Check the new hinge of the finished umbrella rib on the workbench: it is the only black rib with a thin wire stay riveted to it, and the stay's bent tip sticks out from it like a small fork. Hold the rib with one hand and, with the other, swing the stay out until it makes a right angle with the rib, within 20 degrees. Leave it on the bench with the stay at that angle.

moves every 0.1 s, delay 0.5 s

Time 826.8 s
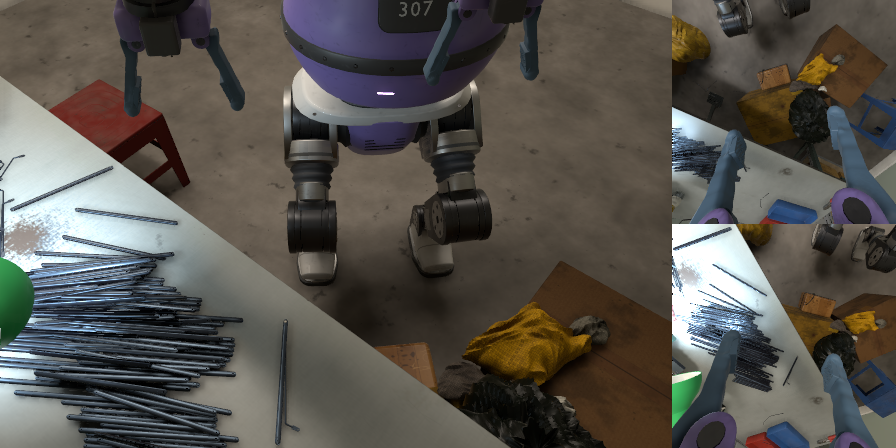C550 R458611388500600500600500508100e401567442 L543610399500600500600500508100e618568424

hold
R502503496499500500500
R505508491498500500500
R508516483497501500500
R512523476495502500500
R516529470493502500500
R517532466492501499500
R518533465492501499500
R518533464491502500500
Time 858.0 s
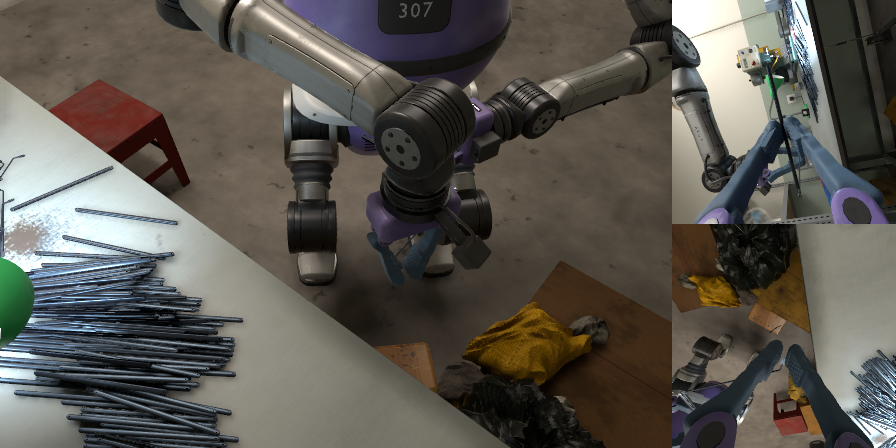C550 R520645354500600500407500463006e463583409 L522642397413500451500600500003e639643467

R500495500
R500487500
R503483508501497501503
R507483518504493503500
R510488528506490504500
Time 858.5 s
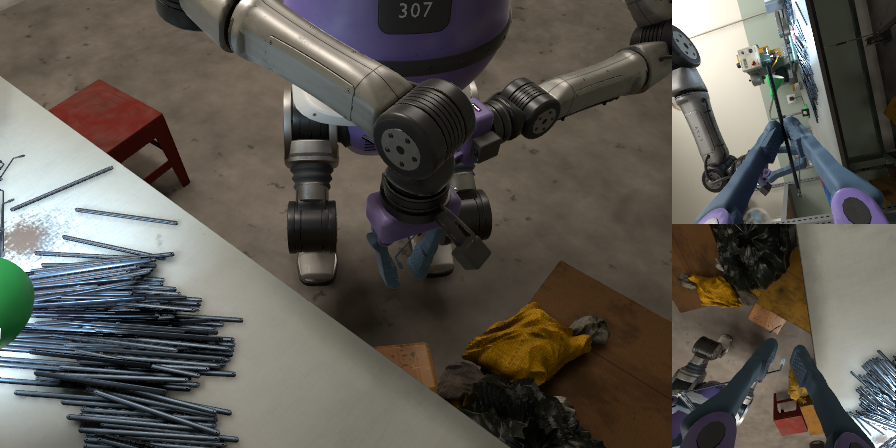C550 R520645354500600500407500463018e463583409 L522642397413500451500600500003e639643467

R512493535507487505500
R513495537508486506500
R514496538508486506500
R513497538508486505500
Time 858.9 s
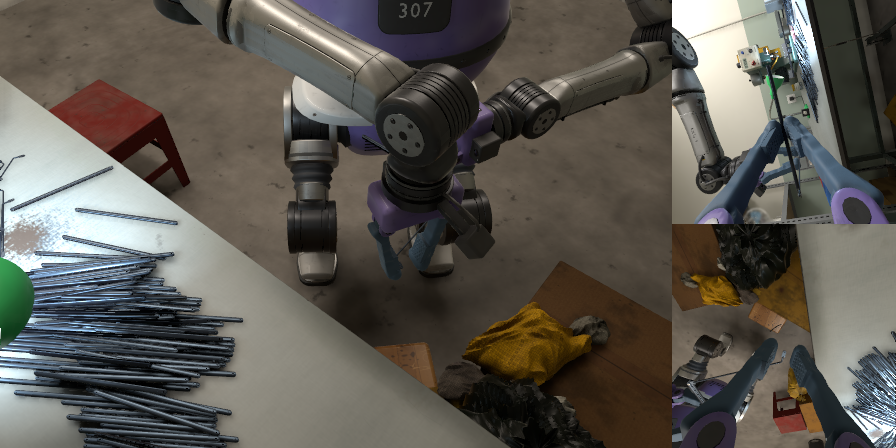C550 R521640356499600502408499460021e463579409 L522642397413500451500600500003e639643467

R512497537509486505500
R511500532508488505500
R510505526506491504500
R506510517504494503500
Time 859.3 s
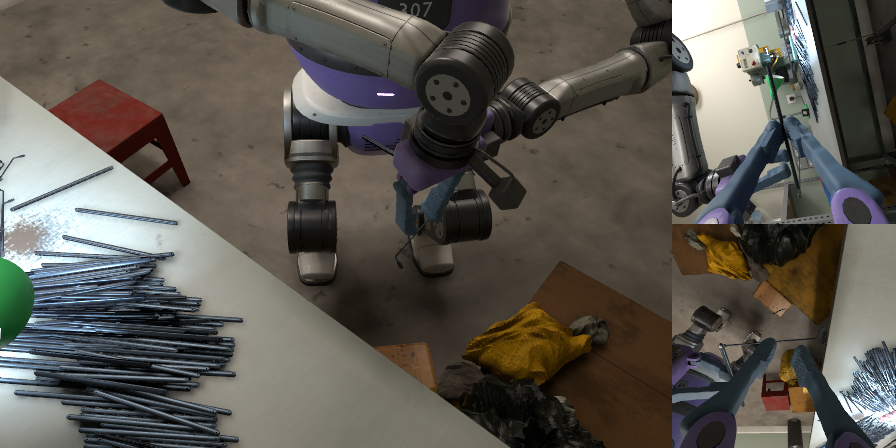C550 R526636369491599510416498445021e465578409 L522642397413500451500600500003e639643467

R502513507
R501512501
R500511499
R500508500
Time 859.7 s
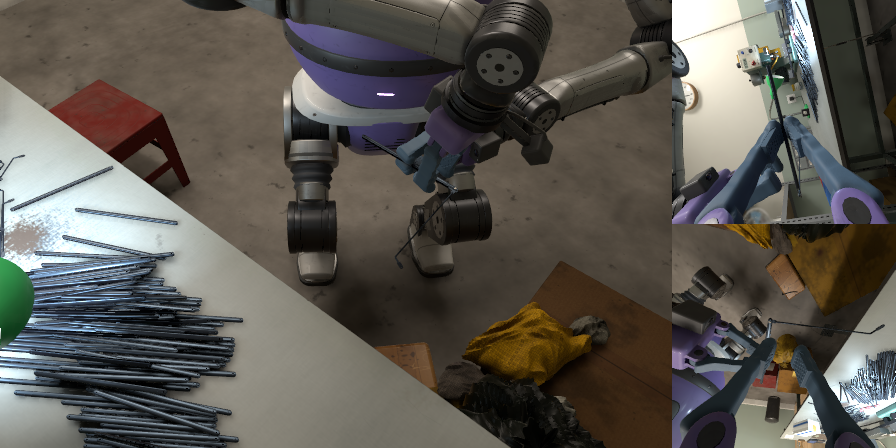C550 R532636387479596519431499428021e471578410 L522642397413500451500600500003e639643467

R500504500
hold
hold
R500500500500500500479
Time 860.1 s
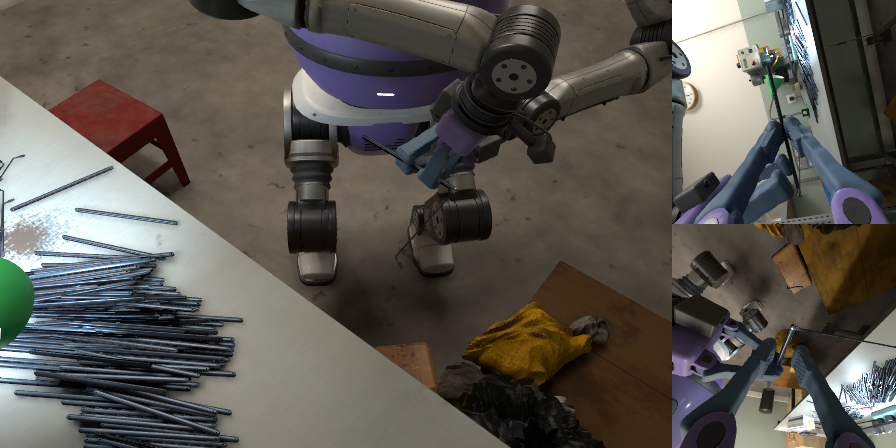C550 R533640390477595521434500425021e472580410 L522642397413500451500600500003e639643467

hold
hold
hold
hold
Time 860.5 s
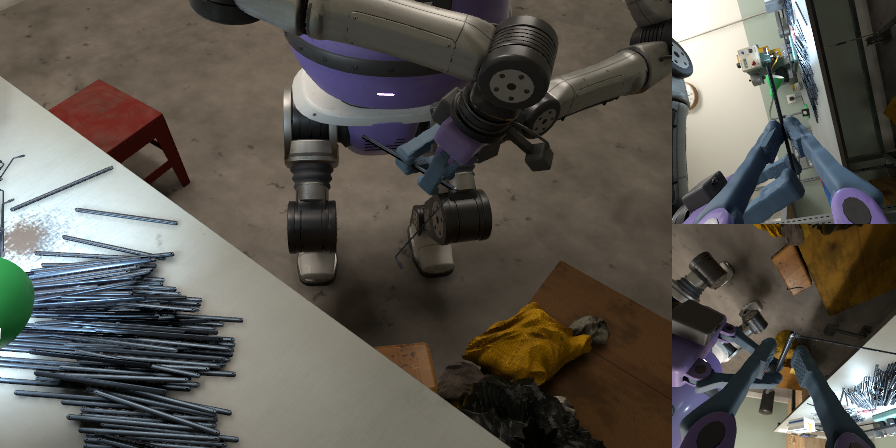C550 R533643390477595521434500425021e473581410 L522642397413500451500600500003e639643467

hold
L500500500500500500519
hold
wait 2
L502500501
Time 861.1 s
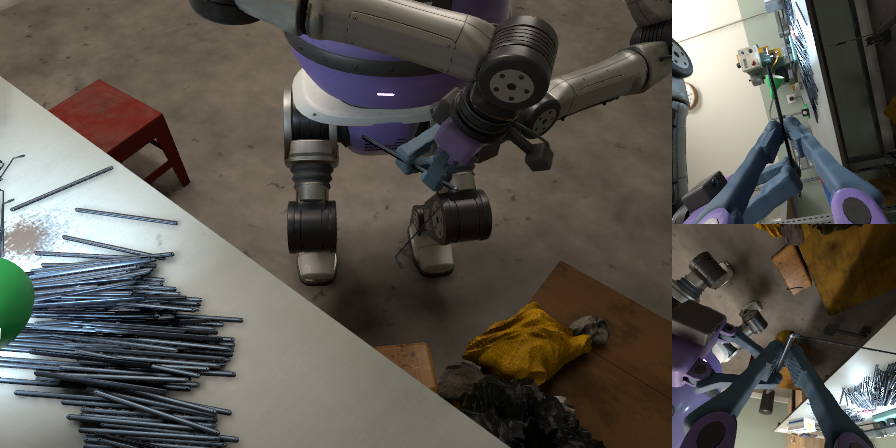C550 R533643390477595521434500425005e473581410 L522642397413500451500600500003e639643467

L509500505
L518500510
R499500499500499500500 L526500515
R498500499500498500500 L528500517
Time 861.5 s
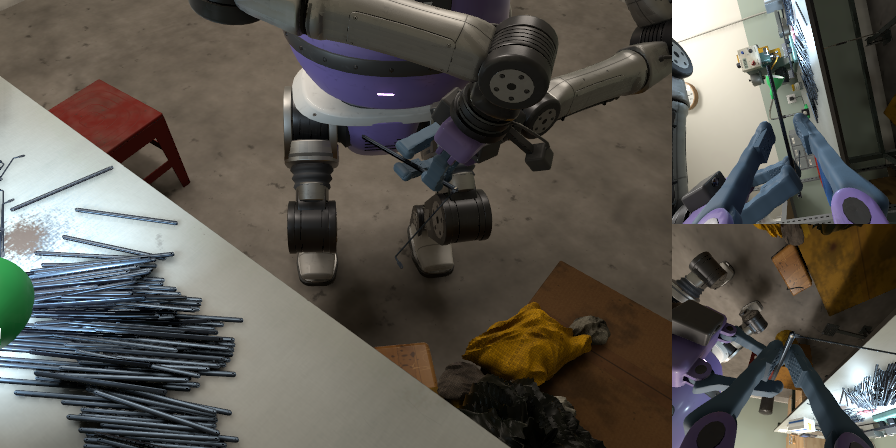C550 R533643390477595521434500425005e473581410 L522642397413500451500600500025e639643467

R497501498500497500500 L524500514
R497501497500496500500 L517500510
R496502495500494500500 L508500505
R494502494500493500500 L502500501
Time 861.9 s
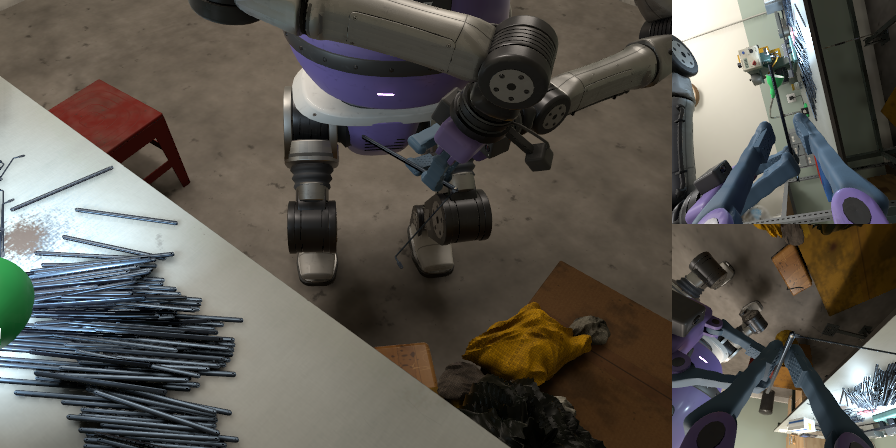C550 R533643390477595521434500425005e473581410 L528642400413501451501600500025e643641469

R492502493500491500500
R492503493500490500500
R491503492500488500500
R489504490500487500500
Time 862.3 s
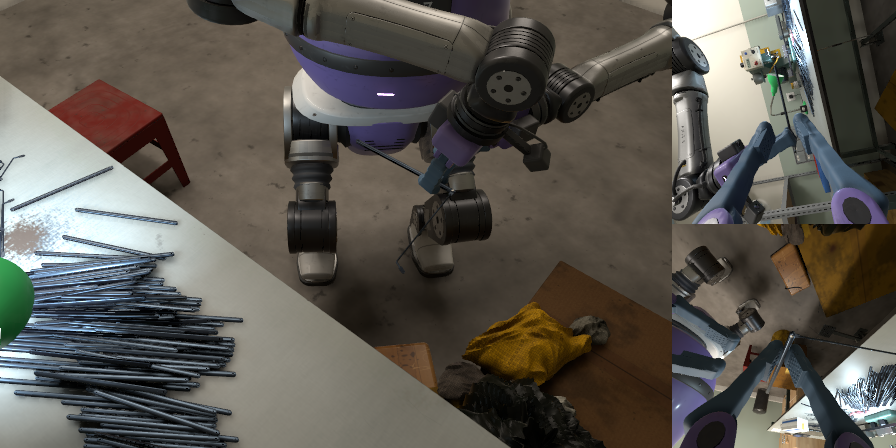C550 R531643388475595519439500421005e472581410 L538642406413500451500600500025e653635476

R488504488499486500500
R488505488499485500500
R487504488500483500500
R486504487500483500500
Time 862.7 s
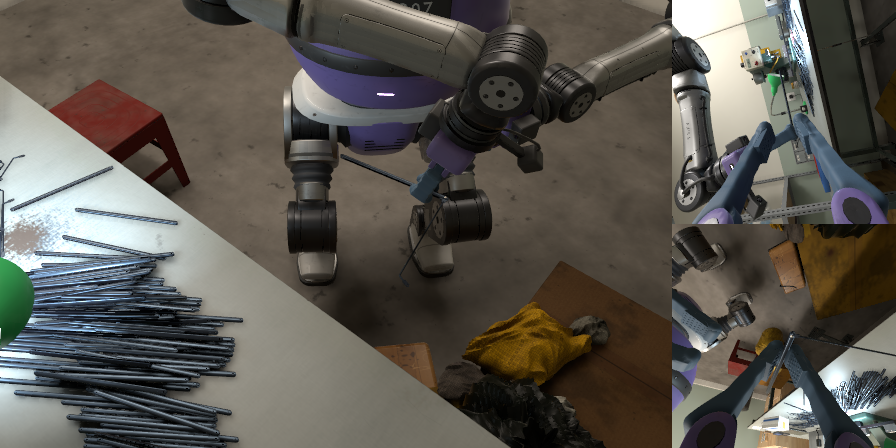C550 R528644385473595515452500412005e470581409 L538642406413500451500600500025e653635475

R486505487500483500500
R487505487500483500500
R487505486500483500500
R487505487500483500500
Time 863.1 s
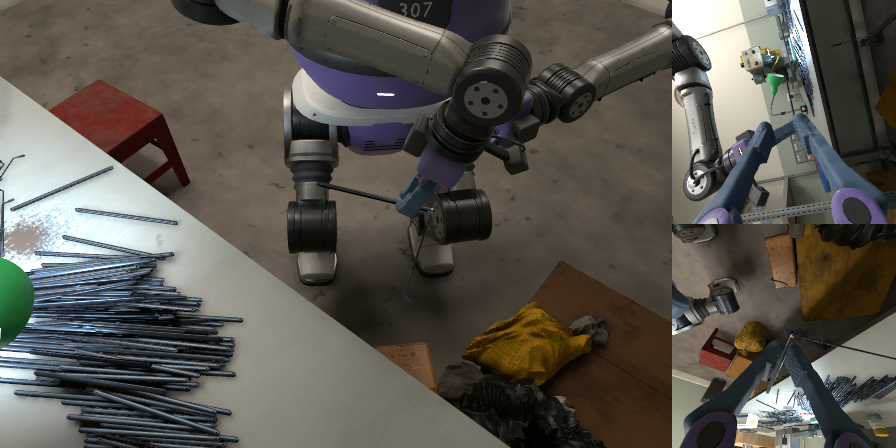C550 R523646380470595509471500404005e468581409 L538642406413500451500600500025e653635475

R486505487500483500500
R486504487500483500500
R487504487500483500500
R487505487499483500500
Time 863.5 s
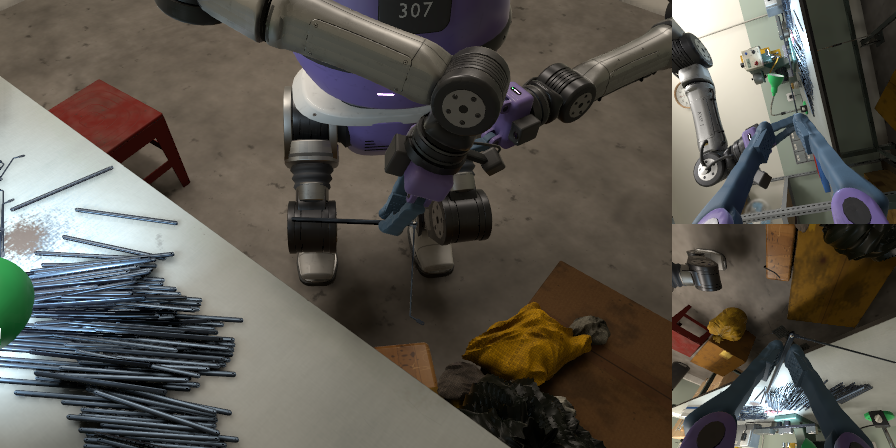C550 R516649373469595500501500400005e463581409 L538642406413500451500600500025e653635475

R487505487500483500500
R488504488500485500500
R494502494500492500500
hold
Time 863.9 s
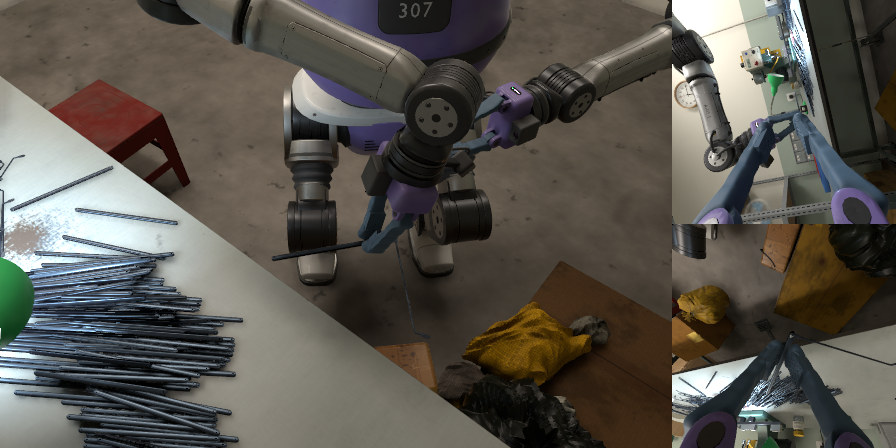C550 R510650368470595493524500403005e459581410 L537642406413500451500600500025e653635475

R501500500
R500500500
R498501498500497500500
R493502493500491500500
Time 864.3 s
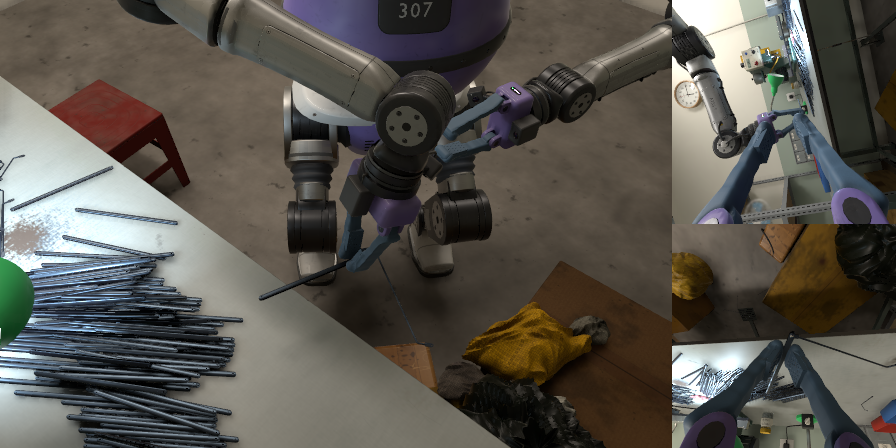C550 R505652363472595486546500411005e453581410 L537642406413500451500600500025e653635475

R489504489500485500500
R487505487500483500500
R486505487500483500500
R486505487500483500500
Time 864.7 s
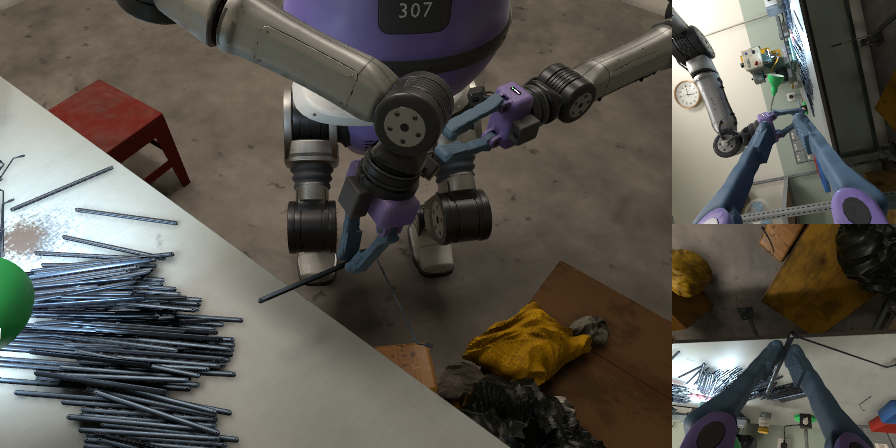C550 R505652363473595486547500412005e453581410 L537642406413500451500600500025e653635475

R487505487500483500500
R487505487500483500500
R487505487499483499500
R487504487499483499500
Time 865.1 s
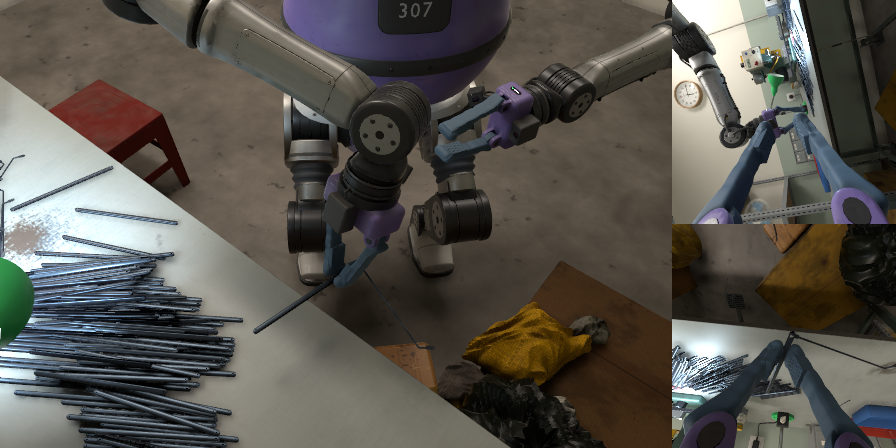C550 R499654357477595479568500426005e447581411 L538642406413500451500600500025e653635475

R488504488500483500500
R488504488500483500500
R488504488500484500500
R489504489500486500500
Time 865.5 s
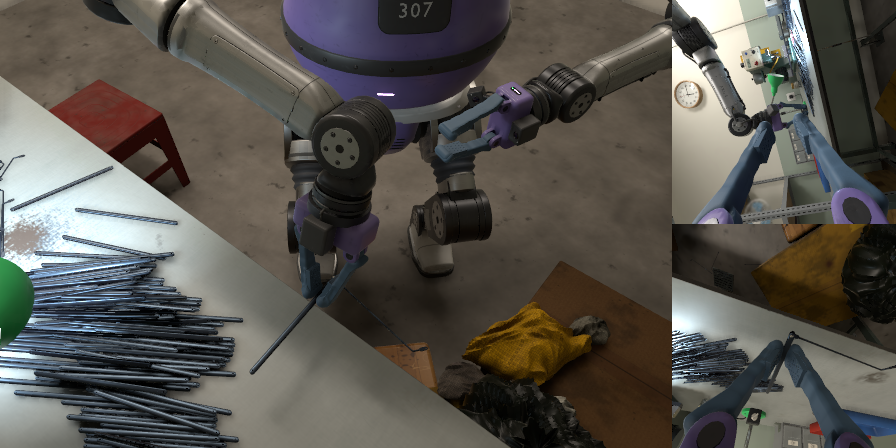C550 R494657352484595474585500447005e441582413 L538642406413500451500600500025e653635475

R491504491500487500500
R492503492500489500500
R492503493499490500500
R493504494499491500500
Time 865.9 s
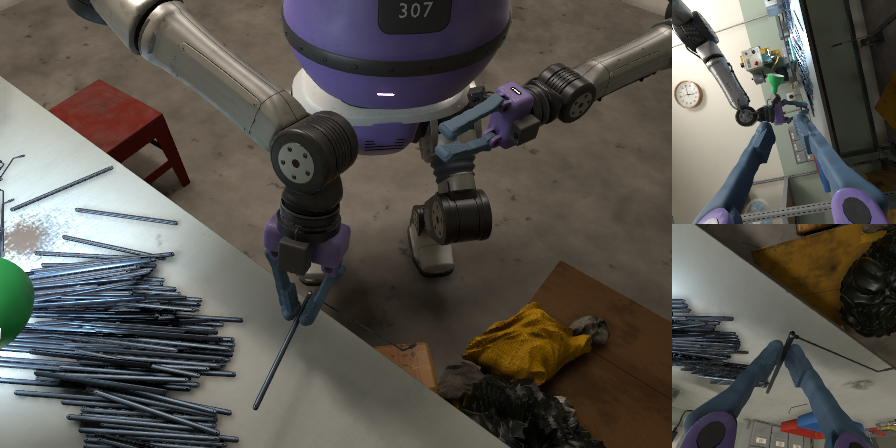C550 R488659346491595471596500471005e436584415 L537642406413500451500600500025e653635475

R495505494500493500500
R496507496500495500500
R497509497500496500500
R497510498500497500500
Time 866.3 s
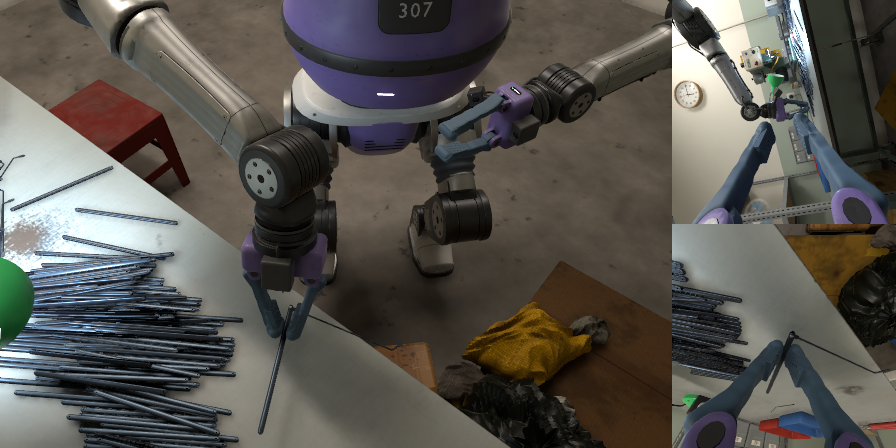C550 R485660343496595470599500486005e434585415 L537642406413500451500600500025e653635475

R499510499
R500510500
R500509500
R500507500
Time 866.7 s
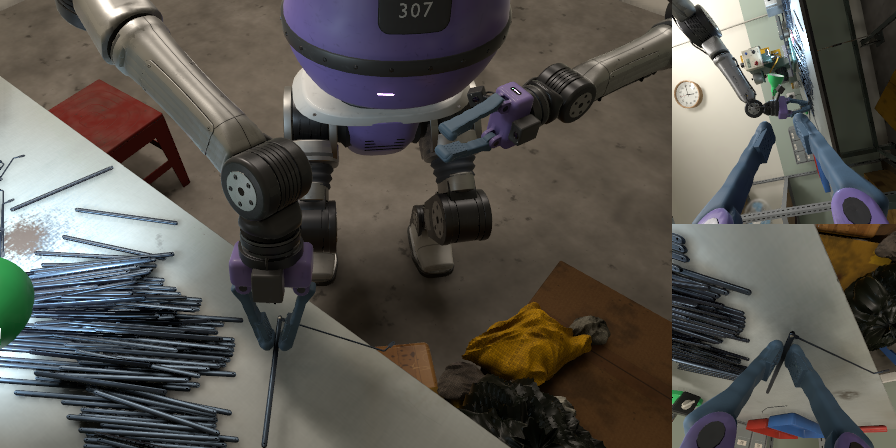C550 R482663340499595469600500497005e433587416 L537642406413500451500600500025e653635475

R500505500
hold
hold
L499501496503499501495
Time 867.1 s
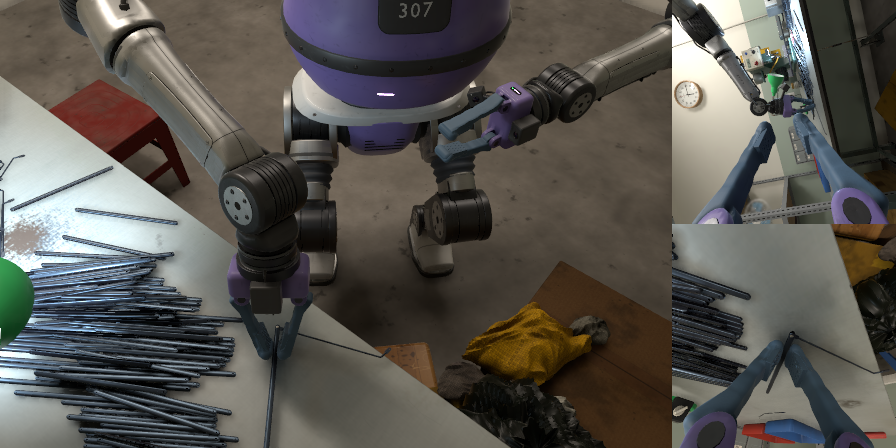C550 R482667340500595469600500498005e433589416 L537642406413500451500600500025e653635475

L498503492506497502500
L496505486509495502500
L495506482512493503500
L494507479515492504500
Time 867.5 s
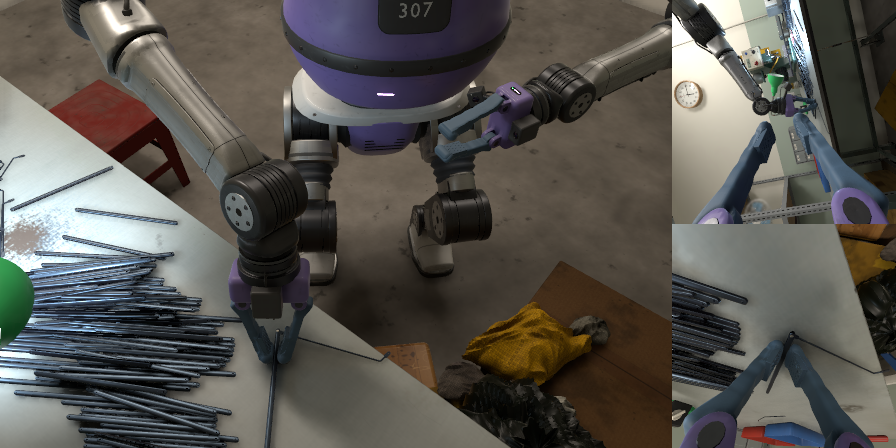C550 R482669340500595469600500498005e434590416 L537642406413500451500600500025e653635475

L494508478516492504500
L494509477516492504500
L494509477516491504500
L494508478516491504500
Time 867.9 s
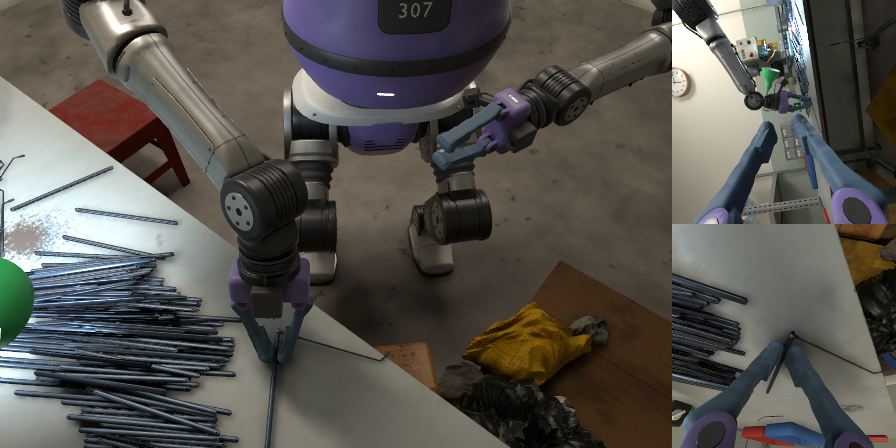C550 R482669340500595469600500498005e434590416 L536643401416504446497599511020e650639477

L494508478516491504500
L494508477516491504500
L494508477516491504500
L494509478516491504500
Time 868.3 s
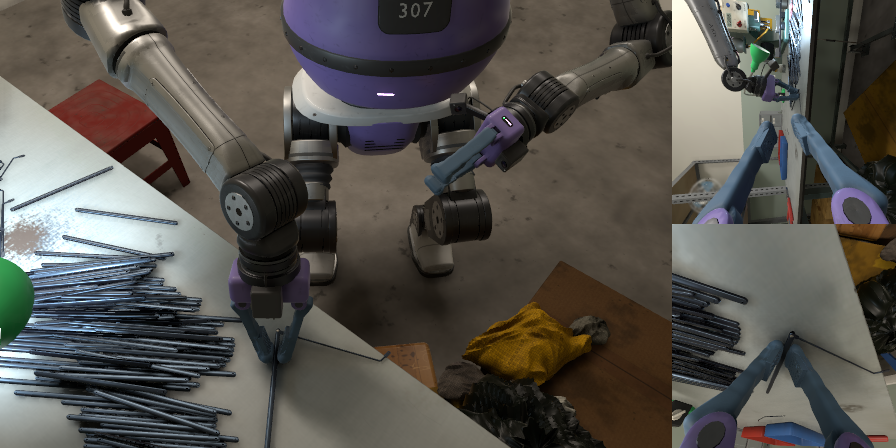C550 R482669340500595469600500498005e434590416 L533647391422513438488593534020e636651479

L494509478516492504500e470502487
L494508478516492504500e472499484
L493508478516491504500
L493508478516491504500
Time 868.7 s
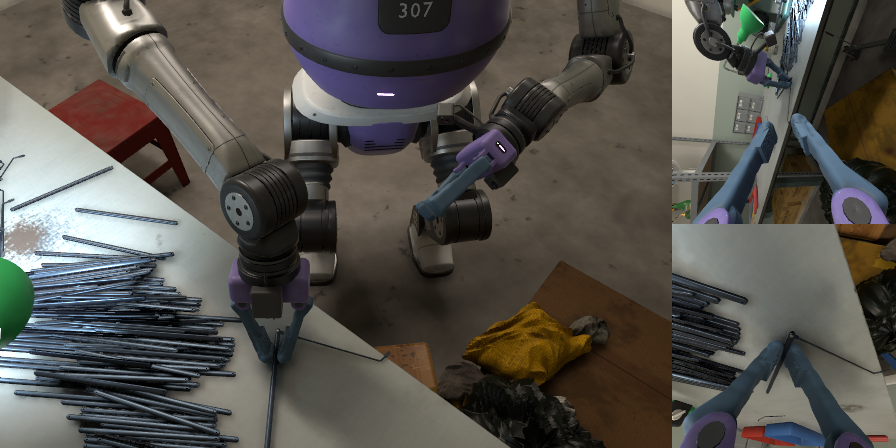C550 R482669340500595469600500498005e434590416 L531651381430524433477581554020e619658479

L494508479516492504500
L494508479516492504500
L494508479516491504500
L493508479516491504500e486486475
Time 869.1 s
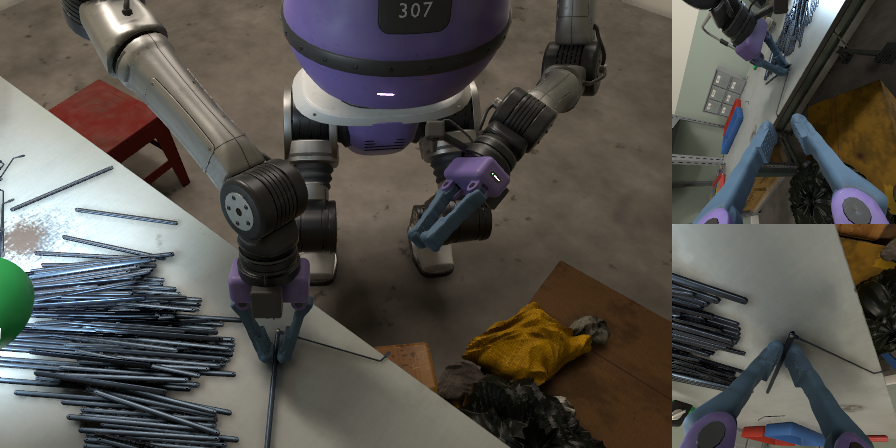C550 R482669340500595469600500498005e434590416 L528655371436537432464563568020e605660474

L494509479516492504500e493483472
L495509478516492504500e495480470
L494508479516491504500e498477469
L493507480515492504500e498476470
